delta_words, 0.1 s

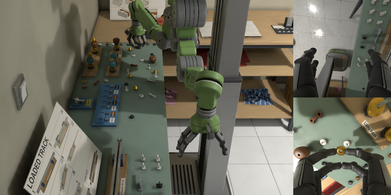R -63 955 1982, -1 100 1, -71 -1 71, 17, tips 19 -19 131, 18 14 131, -18 6 128, -18 -9 128. L 179 806 893, 0 100 0, -100 0 -6, 126, tips 18 74 147, 18 -74 147, -18 -74 147, -18 74 147. Base. Camera 1016, 0 56 83, 100 1 0

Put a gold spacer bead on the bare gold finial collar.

R left 53 up 26 away 4 ccw 7 close 15t500506496i500493496m500499500r500501500 L right 0 tipaway 0 B500500500
